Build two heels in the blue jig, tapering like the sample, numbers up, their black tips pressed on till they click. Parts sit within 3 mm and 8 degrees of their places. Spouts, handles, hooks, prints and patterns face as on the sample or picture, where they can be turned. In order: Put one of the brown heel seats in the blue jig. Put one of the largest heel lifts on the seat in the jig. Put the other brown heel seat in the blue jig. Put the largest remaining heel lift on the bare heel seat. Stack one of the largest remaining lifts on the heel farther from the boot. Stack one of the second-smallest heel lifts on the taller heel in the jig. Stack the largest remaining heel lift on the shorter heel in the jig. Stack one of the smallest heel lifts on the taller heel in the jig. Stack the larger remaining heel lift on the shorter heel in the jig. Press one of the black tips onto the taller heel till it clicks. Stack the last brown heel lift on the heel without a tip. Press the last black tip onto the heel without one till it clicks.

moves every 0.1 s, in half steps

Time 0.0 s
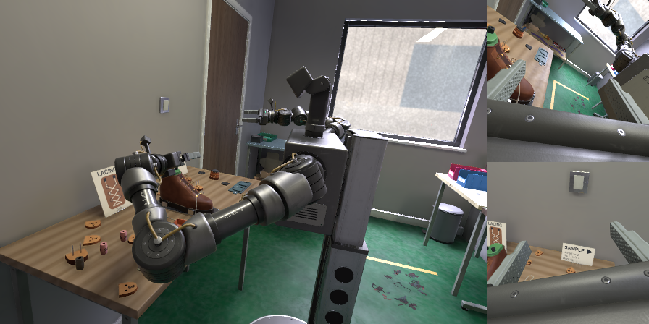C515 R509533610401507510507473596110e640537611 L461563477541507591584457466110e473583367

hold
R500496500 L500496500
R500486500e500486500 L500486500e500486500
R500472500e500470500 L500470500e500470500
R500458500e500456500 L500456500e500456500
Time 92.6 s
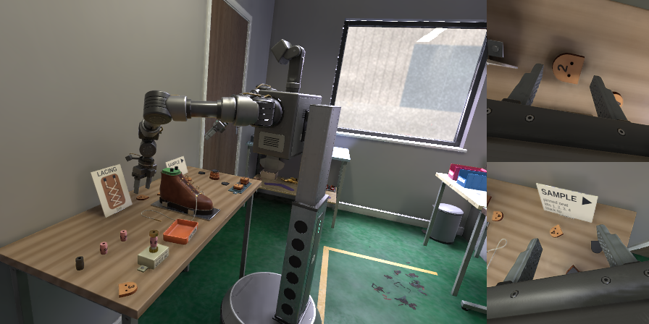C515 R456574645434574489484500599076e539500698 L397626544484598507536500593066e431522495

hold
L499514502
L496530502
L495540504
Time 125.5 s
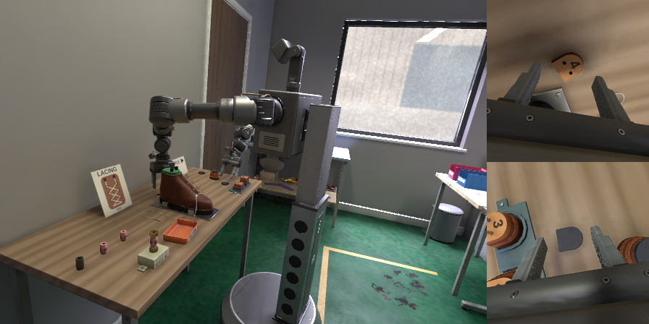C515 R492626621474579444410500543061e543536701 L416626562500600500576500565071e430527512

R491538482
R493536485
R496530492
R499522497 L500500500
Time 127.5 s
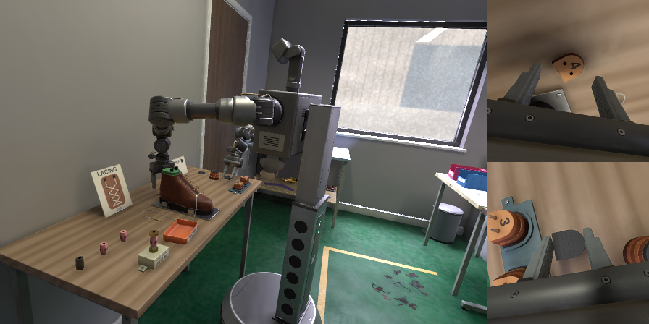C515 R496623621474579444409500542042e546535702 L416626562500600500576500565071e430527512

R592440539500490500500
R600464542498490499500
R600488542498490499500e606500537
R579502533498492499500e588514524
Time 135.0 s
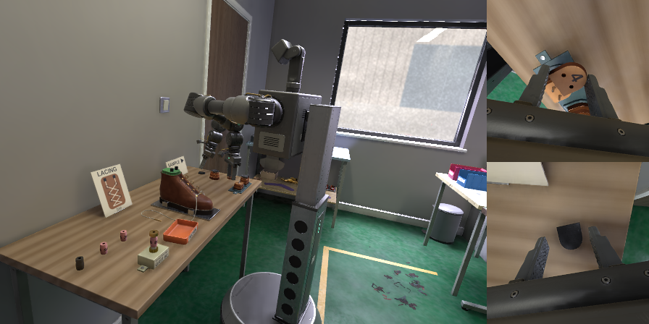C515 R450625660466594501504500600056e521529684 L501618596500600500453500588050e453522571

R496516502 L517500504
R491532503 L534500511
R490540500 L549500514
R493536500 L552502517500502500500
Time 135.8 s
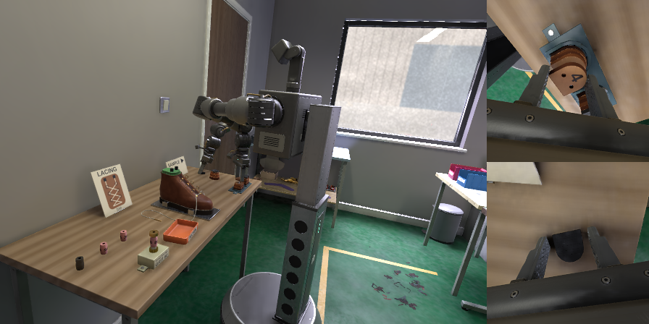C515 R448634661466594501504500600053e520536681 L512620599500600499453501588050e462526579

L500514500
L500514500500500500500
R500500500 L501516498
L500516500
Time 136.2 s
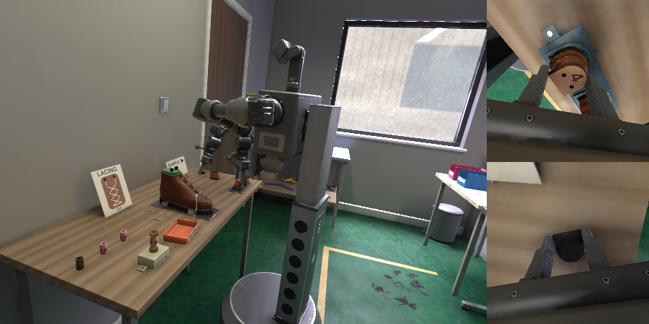C515 R448635660466594501504500600039e520536681 L512623599500600500453500588051e462528579

L500510500
hold
hold
L500500500500500500515
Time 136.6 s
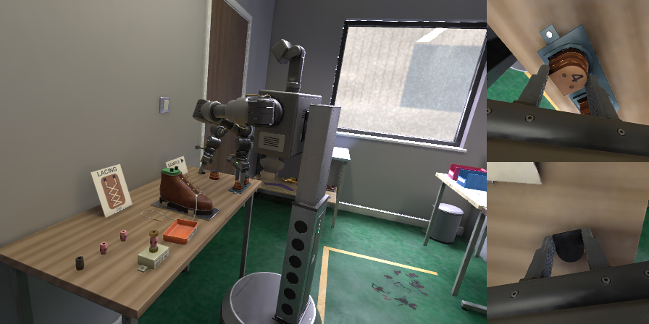C515 R448635661466594501504500600039e520536681 L512625599500600500453500588051e462529579

hold
hold
hold
L500496500
L497482501500502500500
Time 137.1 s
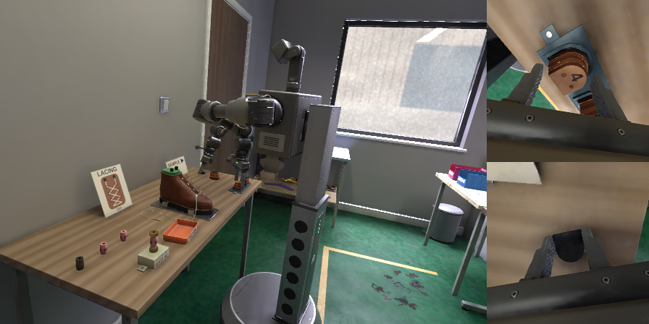C515 R448635660466594501504500600039e520536681 L512624599500600500453500588066e462529579

L490464500499506502500
L476448503498516506500
L461444504495526511500
L448448508495534514500e505424503
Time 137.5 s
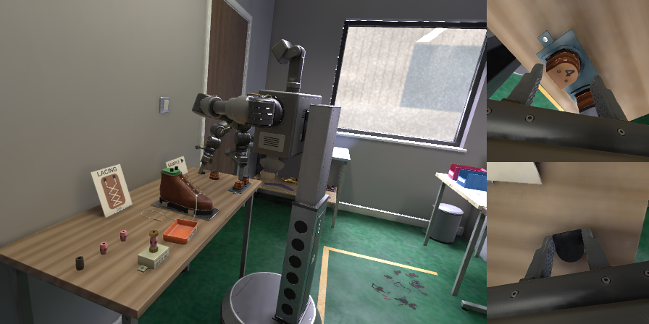C515 R448635660466594501504500600039e520536681 L508616600496600499462500593066e461521579

R500498500500500500490 L443454509494536515510e513414506
R502480497500498500500 L440458509496538517500e509420501
R505460493500492500500 L442460511496538517500e507436497
R513444485500482500500 L442462511499538516500
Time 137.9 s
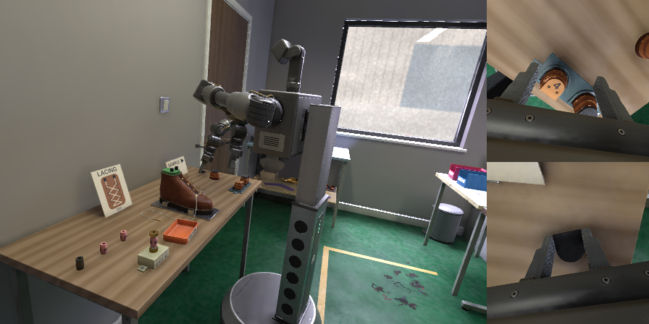C515 R449632660466594501503500600038e520533682 L498608601487599498484500599076e462506579

R522442476500470500500 L442460511499536516500
R526444469500462500500 L440460512501536516500
R530454467500458500500 L443462512501538516500
R531460466500456500500 L442464511503538517500
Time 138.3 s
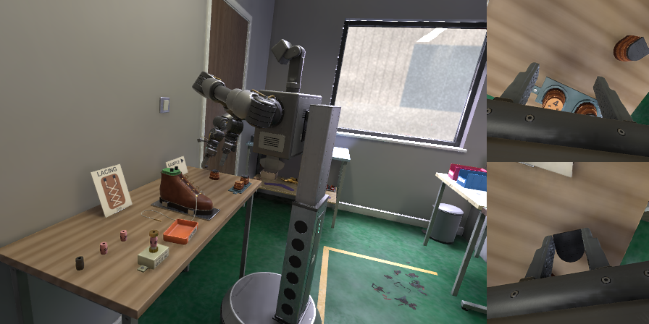C515 R454621655466594493478499598038e523524687 L485600604475597503512500599076e461497576

R533462467498456499500 L442464511503538517500
R531468466498456499500e509464511 L442466513506538516500
R533478467498458499500 L441466515506538516500
R532488468500458500500 L444468514507536515500
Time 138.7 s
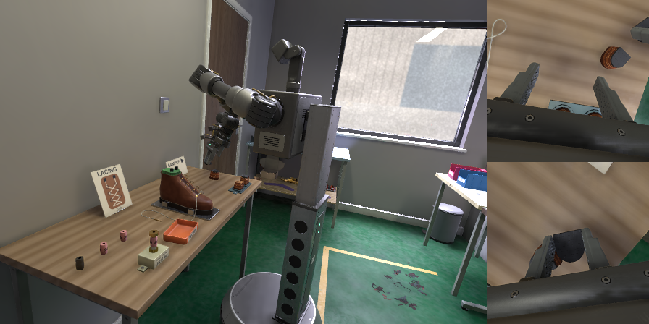C515 R460614648470594483451500587038e526518689 L474593607467593514538500593076e458491570

R532492468500456500500 L444466514507538515500
R532494468500456500500 L444466514510538514500e470474448
R533496467500456500500 L444468514510538514500e467482443
R533498467500458500500 L446470514511538512500
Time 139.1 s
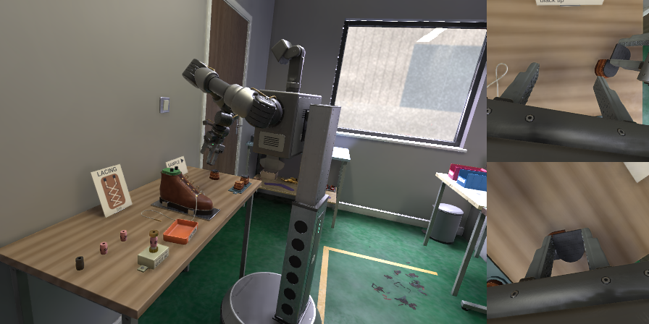C515 R466613642476594475428499569038e526516690 L463586610463589528560500580076e452486560

R533496467501458498500 L445472516511538512500
R532496468501458498500 L445472516512538511500
R532498468498458499500 L448472515512538511500
R534498468498456499500 L448472515515538510500
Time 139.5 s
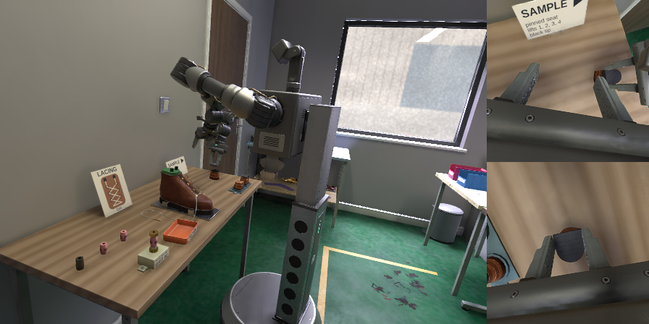C515 R472613636484594470411500545038e525514689 L452581613466583543578500562076e442488544

R536498469500456500500 L450472516515538510500
R536498469500456500500 L451474515514536507500
R533500470500458500500 L455476512513534506500e471528412
R533500470501458498500 L464480509511528505500e480522430
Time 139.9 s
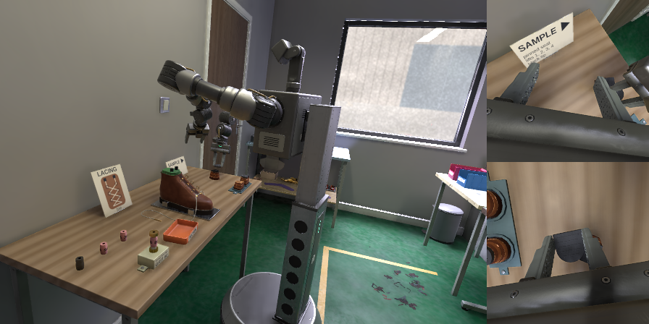C515 R479612630492594467402500521038e524512687 L444576615472578557590500544076e435494526

R532500471500458500500 L475486507509520504500e489516453
R534502472500458500500 Le494510477
R535502471498458499500 L496498502502504501500
R534502472499458497500e476484471
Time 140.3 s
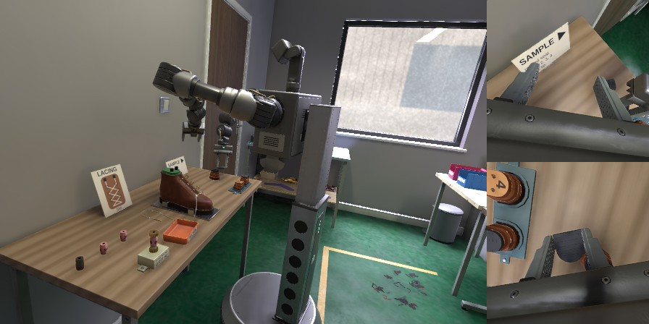C515 R486613624504594466401500488038e520510683 L439574616478574563594500533076e433496520

R534502472500456500500
R532504471500458500500 L501500498
R535506471500458500500
R534504472500458500500
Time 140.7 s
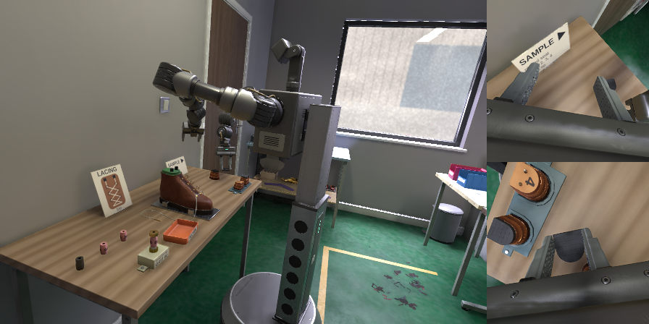C515 R492614618514594469408500460038e516508677 L439574616478574563594500533076e433496520

R535504473500456500500
R534506472501456498500
R534506472501456498500
R531506473500458500500
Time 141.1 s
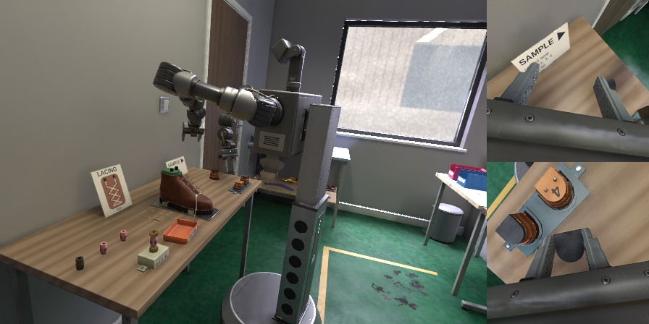C515 R499615613523594474424501435038e511507669 L439574616478574563594500533076e433496520

R533506474500458500500
R533506474500458500500
R533506474500456500500
R532506476500458500500
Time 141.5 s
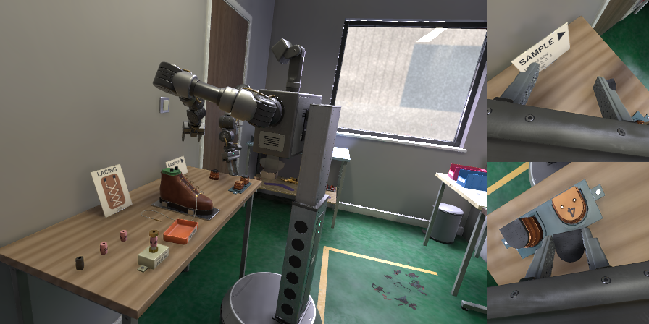C515 R505616609528594481443500418038e506506661 L439574616478574563594500533076e433496520

R529506476500462500500
R523504482500470500500
R516504487500478500500
hold
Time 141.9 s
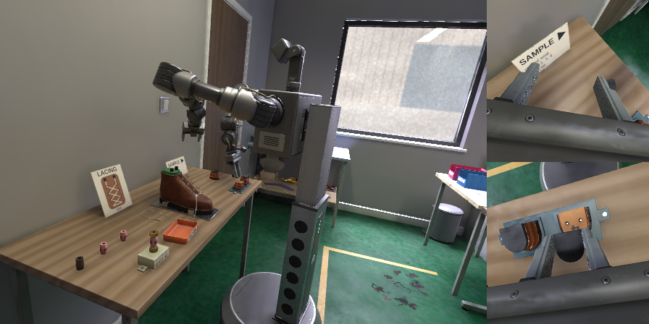C515 R510617604532594489466500406038e503506653 L439574616478574563594500533076e433496520

R504500498
hold
hold
hold
R511500488
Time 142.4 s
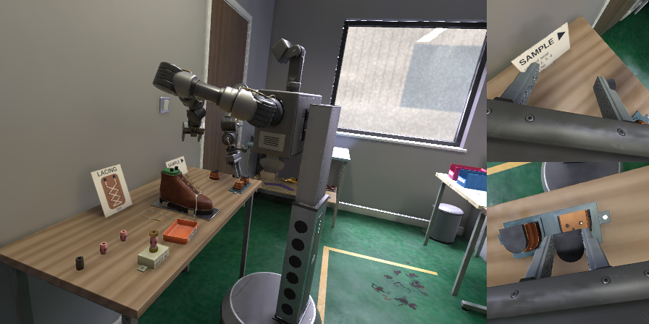C515 R511617604532594489467500406038e503506653 L439574616478574563594500533076e433496520

R522502479e495504482
R527508475
R522512479
R514514487
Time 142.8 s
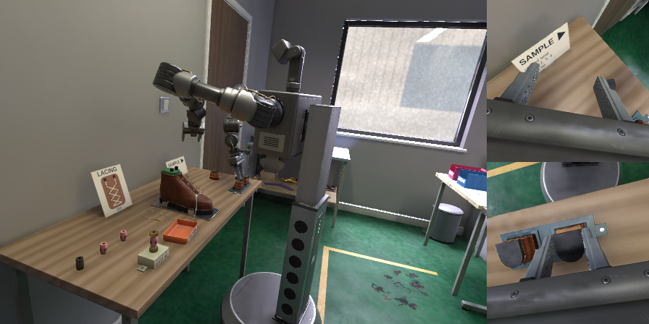C515 R515619599532594489467500406038e502508650 L439574616478574563594500533076e433496520

R505516496
R502514501
R500514500e500522507
R500514500e500524510
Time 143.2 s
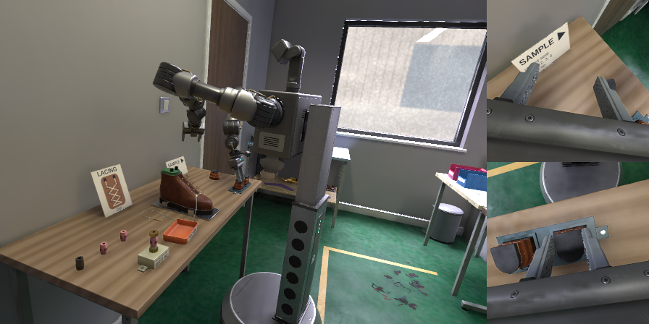C515 R515622599532594489467500406038e501511650 L439574616478574563594500533076e433496520

R501514498e501528513
R503516499
R503522499
R503528499
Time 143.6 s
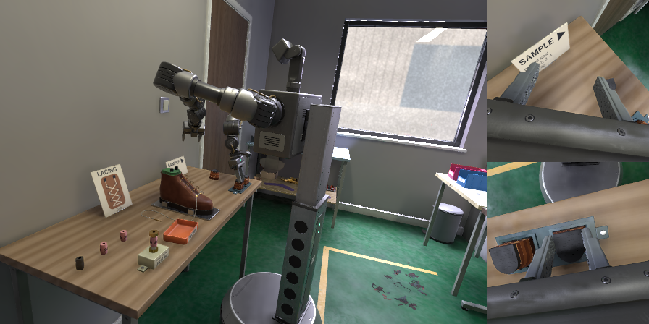C515 R515622599532594489467500406038e502513651 L440574616478574563594500533076e433496520

R506532499
R506532499
R506530499
R503522499
R503514499
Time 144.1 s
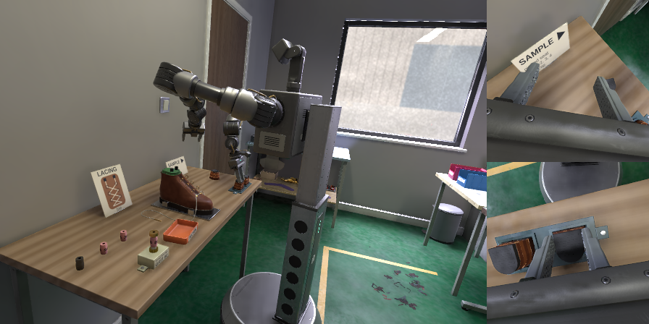C515 R515622599532594489467500406038e502514652 L440574616478574563594500533076e433496520

R502506501
R500500500
R500498500
hold
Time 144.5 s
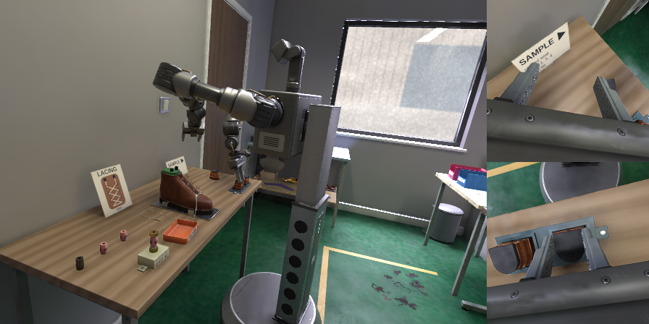C515 R515622599532594489467500406038e502514652 L439574616478574563594500533076e433496520

hold
hold
hold
R499494502
R500492500
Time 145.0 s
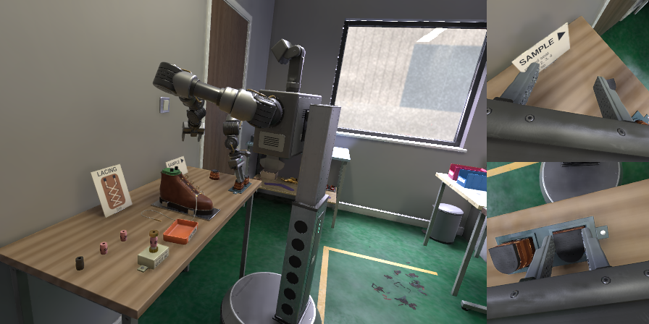C515 R515621599532594489467500406038e502513652 L439574616478574563594500533076e433496520

R500492500
hold
hold
hold
R500506500500498500507
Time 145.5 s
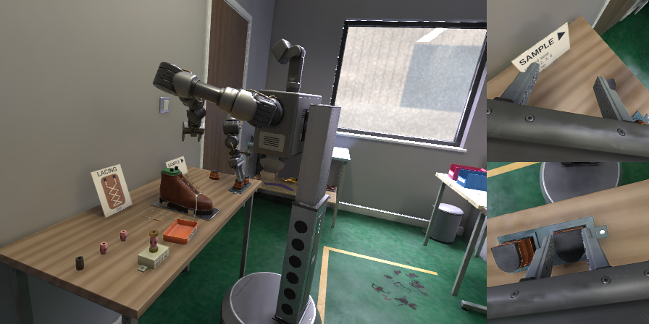C515 R515620599532594489467500406038e502512652 L439574616478574563594500533076e433496520

R500510500
R502508501500500500500
R500502500500500500514
hold
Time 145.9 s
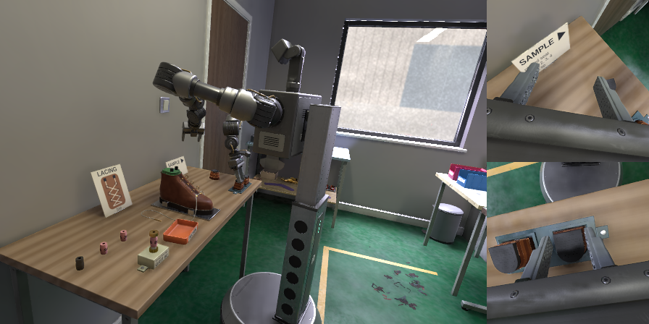C515 R515622599532594489467500405052e502514652 L439574616478574563594500533076e433496520

R500500500500500500500
hold
R500498500
R500484500
R499466502
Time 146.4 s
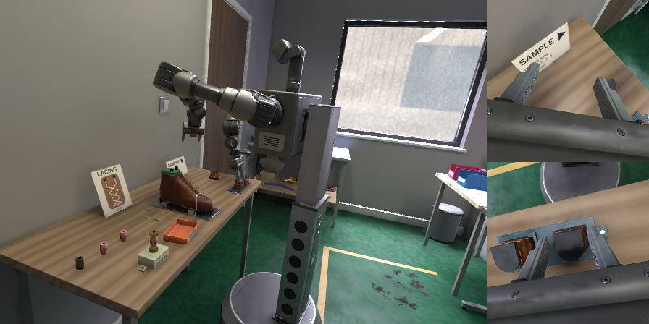C515 R515621599532594489467500405052e502513652 L439574616478574563594500533076e433496520

R493440503
R488422504
R481410506
R478414507500500500528
